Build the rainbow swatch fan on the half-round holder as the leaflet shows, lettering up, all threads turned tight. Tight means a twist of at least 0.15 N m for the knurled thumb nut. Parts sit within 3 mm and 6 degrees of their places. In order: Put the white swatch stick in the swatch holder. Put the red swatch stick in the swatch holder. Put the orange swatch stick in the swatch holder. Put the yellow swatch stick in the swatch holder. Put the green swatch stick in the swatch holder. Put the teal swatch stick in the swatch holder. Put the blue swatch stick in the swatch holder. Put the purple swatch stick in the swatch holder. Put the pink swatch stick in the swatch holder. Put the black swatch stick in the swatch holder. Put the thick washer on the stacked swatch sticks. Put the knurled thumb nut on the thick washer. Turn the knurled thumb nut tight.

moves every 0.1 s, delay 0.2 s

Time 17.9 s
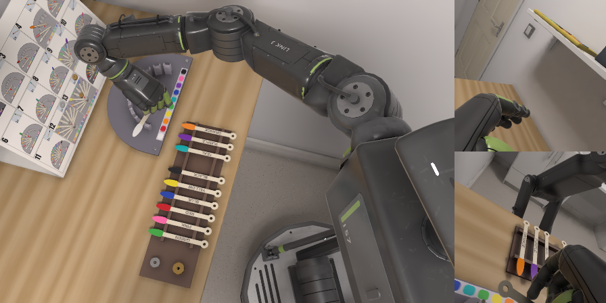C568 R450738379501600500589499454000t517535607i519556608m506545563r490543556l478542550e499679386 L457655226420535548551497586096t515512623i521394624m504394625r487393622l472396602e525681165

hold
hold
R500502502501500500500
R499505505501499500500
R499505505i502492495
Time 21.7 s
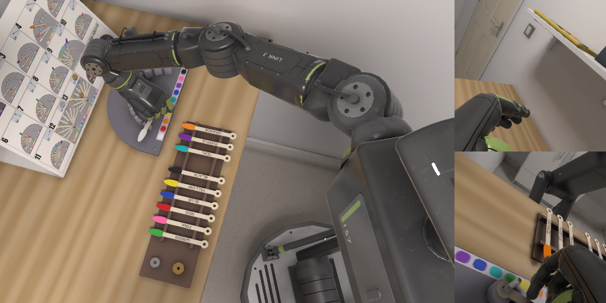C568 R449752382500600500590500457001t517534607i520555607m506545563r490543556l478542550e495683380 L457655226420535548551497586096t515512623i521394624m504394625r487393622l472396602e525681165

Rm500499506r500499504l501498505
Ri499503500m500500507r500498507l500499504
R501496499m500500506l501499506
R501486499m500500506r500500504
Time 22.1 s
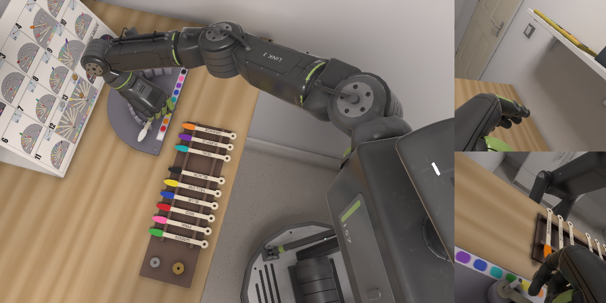C568 R449752382500600500590500457005t517532607i519560607m506544567r490542559l478540553e495683380 L457655226420535548551497586096t515512623i521394624m504394625r487393622l472396602e525681165

R502475498m500500502r500500502l501499504
R504465491500504500500m500500502r500500502l500500502
R507462482500510500500m500500502l500500501e514485520
R515473464500521501500m500500502r500500501e522487526
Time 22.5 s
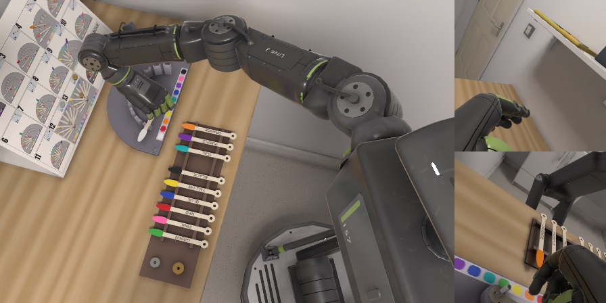C568 R449747382500600500590500457005t517532607i518561607m506544573r490541564l479539558e496681382 L457655226420535549551497586096t515512623i521394624m504394625r487393622l472396602e525681165

R522487448500530500500m500500501r500499501e529493526
R525495439499535500500
R526498436499537500500
R526499436499538500500
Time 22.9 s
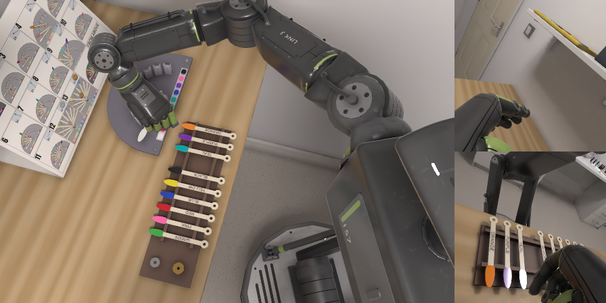C568 R455736368499600501575501434005t517532607i518561607m506544574r490541565l479539559e506676393 L457655226420535549551497586096t515512623i521394624m504394625r487393622l472396602e525681165

R526499436499538500500
R525499438499536500500
R524499441498534501500
R521503446498532501500
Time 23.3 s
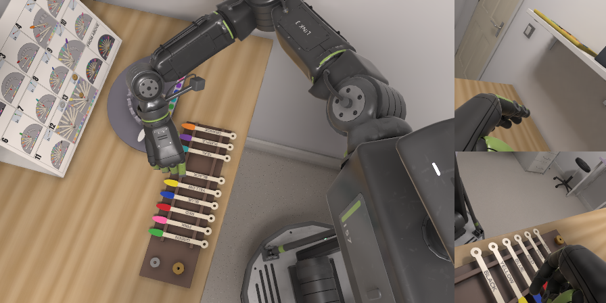C568 R467735338500600502522502403005t517532607i518561607m506544574r490540566l479539559e517673401 L457655226420535549551497586096t515512623i521394624m504394625r487393622l472396602e525681165

R519509451498528501500
R514518464498520501500
R508527480499511501500
R504528493
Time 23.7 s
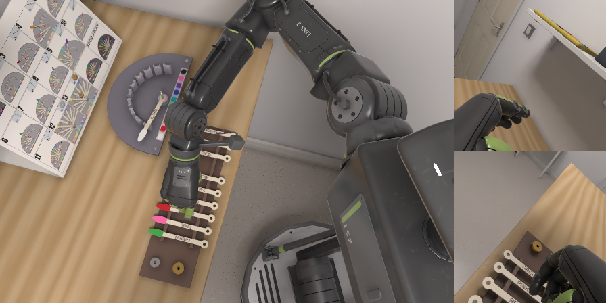C568 R476738316500600501479501402005t517532607i518561607m506544574r490540566l479539559e519675402 L457655226420535549551497586096t515512623i521394624m504394625r487393622l472396602e525681165

R502524498499501500500
R501514500
R502505500
hold
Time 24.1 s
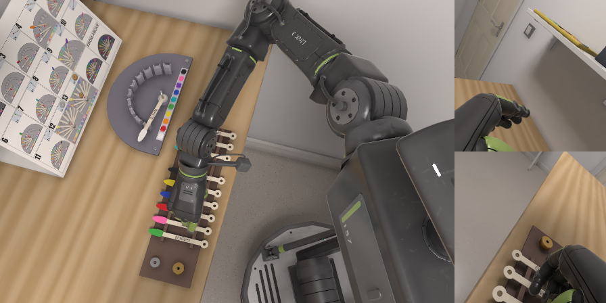C568 R477749313500600500473500404005t517532607i518561607m506544574r490540566l479539559e519681399 L457655226420535549551497586096t515512623i521394624m504394625r487393622l472396602e525681165

hold
R499504499
R498508499
R499509499
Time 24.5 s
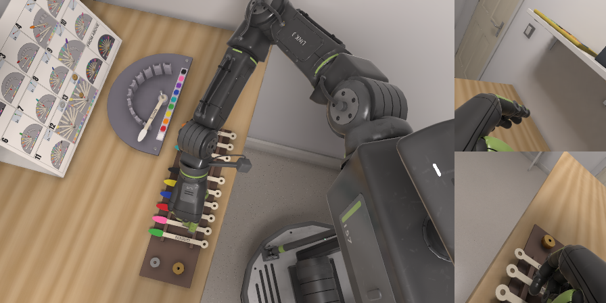C568 R477750313500600500473500404005t517532607i518561607m506544574r490540566l479539559e519682399 L457655226420535549551497586096t515512623i521394624m504394625r487393622l472396602e525681165

R500507500t500505500i500496501
R501504500
Ri500496501
Ri500495500
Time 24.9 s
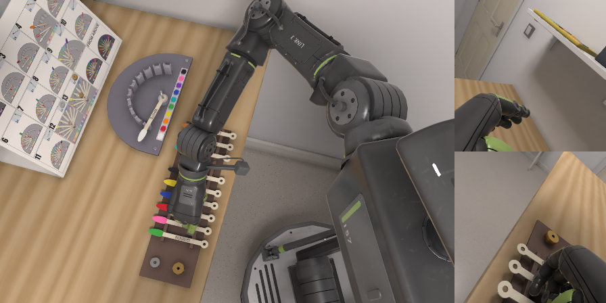C568 R476754313500600499473499404002t517534606i518560607m506544574r490540566l479539559e518684398 L457655226420535549551497586096t515512623i521394624m504394625r487393622l472396602e525681165

Rt500497500i500499500
Rt500500498i500497498m500500499
Rt501504496i501495497m500500497r500500497l500500497
Rt501507496i501493497l501500497
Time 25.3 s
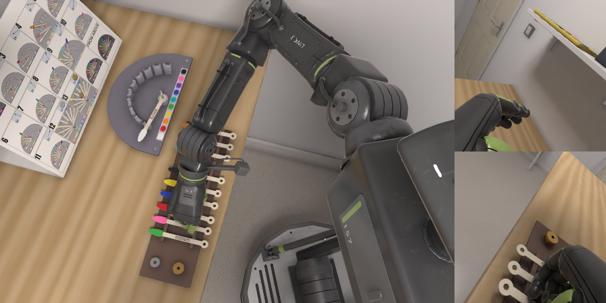C568 R476754312500600499473499404000t517536607i518557608m506544574r490540566l479539559e518684398 L457655226420535549551497586096t515512623i521394624m504394625r487393622l472396602e525681165

R501499501m500500497r500500497
R501490501m500500497r500500497l501501498
R501478501m500500497l501500498
R500466502500499500500m500500497r500500497l500500498
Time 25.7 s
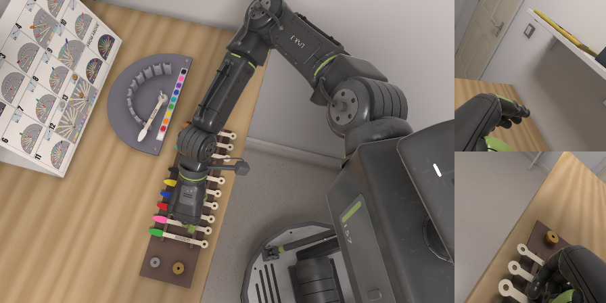C568 R476754313500600500473500404000t518535606i519556607m506544570r490540563l479539556e518684398 L457655226420535549551497586096t515512623i521394624m504394625r487393622l472396602e525681165

R498461507501497500500m500500497r500500497l500500498
R491467523501490500500
R484477539500482500500m500500497r500501498l500501498
R479488551500477500500
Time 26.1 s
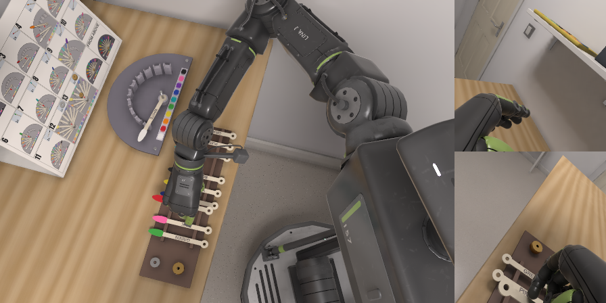C568 R475740316500600500477500403000t518535606i519556608m507544567r490540559l479540554e519678400 L457655226420535549551497586096t515512623i521394624m504394625r487393622l472396602e525681165

R477496556500475499500t501508496i502492496m500501497r500501498l500501498
R476499557499474499500
R476499557499473500500
R476499557501474500500r499501499l500501499
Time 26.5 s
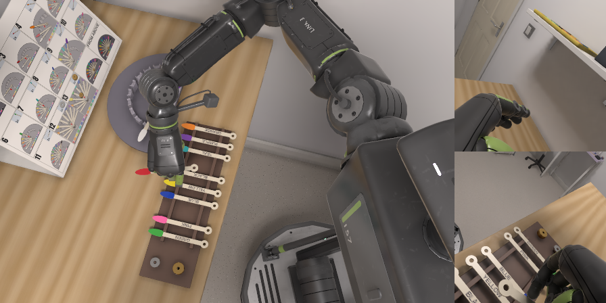C568 R466735338500600500511500401000t518535606i519556608m507544563r490541557l478541552e520672403 L457655226420535549551497586096t515512623i521394624m504394625r487393622l472396602e525681165

R477500557501474500500e472509483
R477501556501474500500e468507479
R478501554502475500500i500493496r500502500e465505475
R481504546502479499500
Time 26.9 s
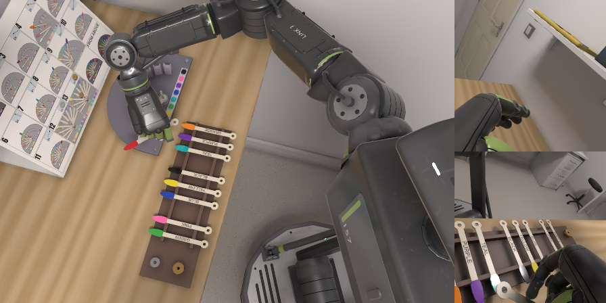C568 R456735360500600499544499410000t518535606i520555608m507545563r490542556l478542551e513675398 L457655226420535548551497586096t515512623i521394624m504394625r487393622l472396602e525681165

R486508536502483499500
R494512520502490500500
R499514507502496500500
R501510501
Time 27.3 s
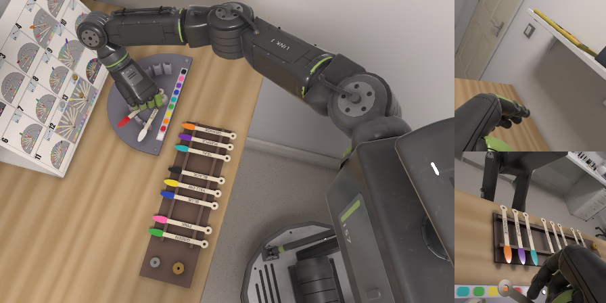C568 R447738381500600498570498429000t518535606i519556608m507545563r490543556l478542550e499677387 L457655226420535548551497586096t515512623i521394624m504394625r487393622l472396602e525681165

hold
R501500499
hold
R502499500501499500500
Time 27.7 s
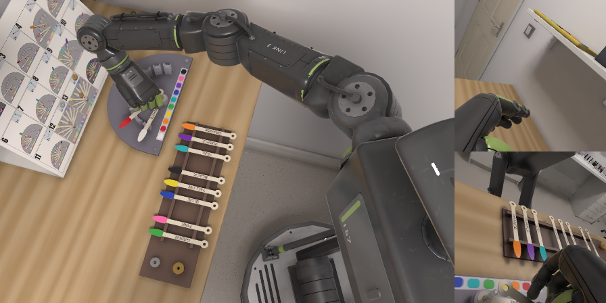C568 R446741382500600499572499430000t518535606i519556608m507545563r490543556l478542550e496678384 L457655226420535548551497586096t515512623i521394624m504394625r487393622l472396602e525681165

R502501503501498500500
R503503505500496500500
R502503503
R502502500
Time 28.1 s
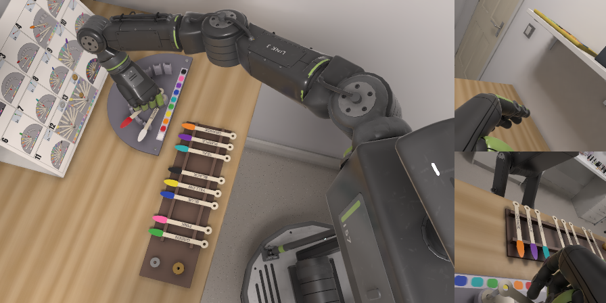C568 R446742383500600500573500431000t518535606i519556608m507545563r490543556l478542550e496678383 L457655226420535548551497586096t515512623i521394624m504394625r487393622l472396602e525681165

R501503499
R501503499
hold
hold
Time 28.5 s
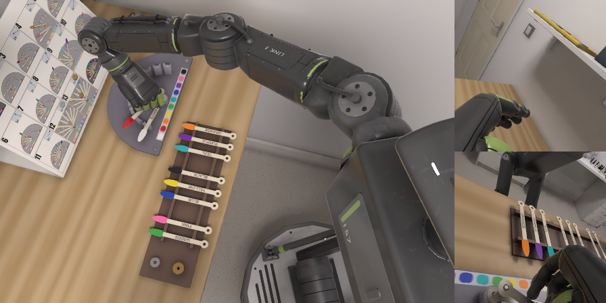C568 R447744384500600500574499433000t518535606i519556608m507545563r490543556l478542550e495679382 L457655226420535548551497586096t515512623i521394624m504394625r487393622l472396602e525681165

R502499499
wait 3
R502498499
hold
R502498499
hold
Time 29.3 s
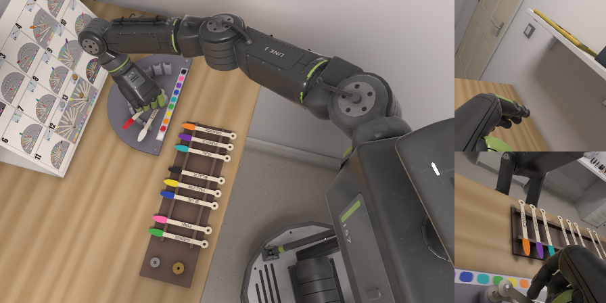C568 R447745383500600500574500433000t518535606i519556608m507545563r490543556l478542550e495679382 L457655226420535548551497586096t515512623i521394624m504394625r487393622l472396602e525681165

hold
R501506499
R501513499
R502514499
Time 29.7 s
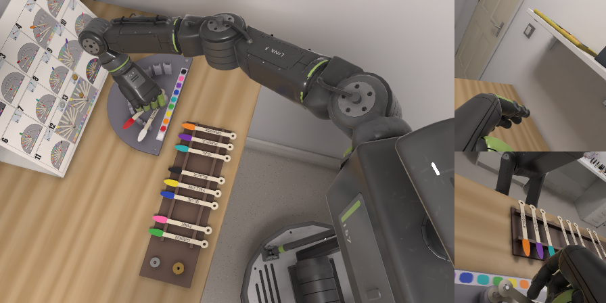C568 R447745383500600500574500433000t518535606i519556608m507545563r490543556l478542550e495679382 L457655226420535548551497586096t515512623i521394624m504394625r487393622l472396602e525681165

R502511500
R502506500
hold
hold
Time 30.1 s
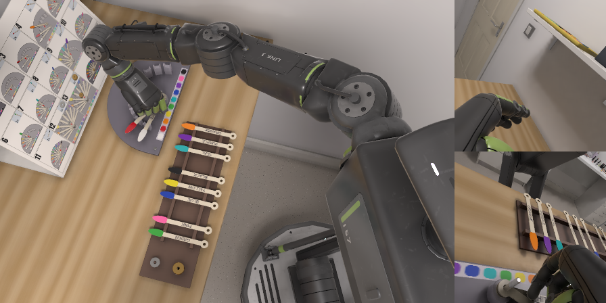C568 R447751384500600499574499433000t518535606i519556608m507545563r490543556l478542550e493682379 L457655226420535548551497586096t515512623i521394624m504394625r487393622l472396602e525681165

Rt500506497i501494496
Rt500502499i500498499
R501499499t500499500i500501500
Rt500497500i500503500
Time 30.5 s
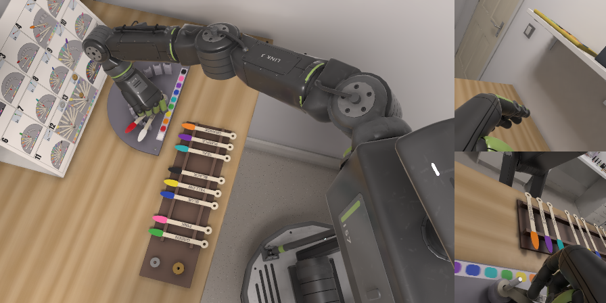C568 R447751384500600500574499433000t518535606i519556608m507545563r490543556l478542550e493682378 L457655226420535548551497586096t515512623i521394624m504394625r487393622l472396602e525681165

Rt500496500i499504500
Rt500498500
hold
Rt500501500
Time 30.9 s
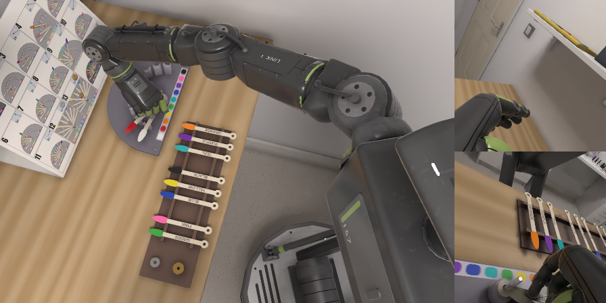C568 R447751384500600500574499433004t518532606i519558607m507545563r490543556l478542550e493682378 L457655226420535549551497586096t515512623i521394624m504394625r487393622l472396602e525681165

R502496499
R502487499
R502476499i500502500m500499504r500499502l500499501
R506466497500504501500m500498507r500498506l501498505
R512463494500509501500m500498508r500499504l500498504
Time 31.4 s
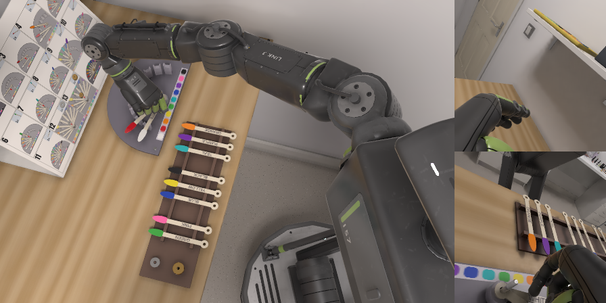C568 R447749384500600500574499433005t517533606i518560608m507545563r490543556l478542550e494681380 L457655226420535549551497586096t515512623i521394624m504394625r487393622l472396602e525681165

R525473491500517500500m500500506r500498506l501498506e538486537
R534485486500525500500m500501505r500499505
R542492482500530500500r500498503l501500504
R546496479499534500500r500500502l500500502
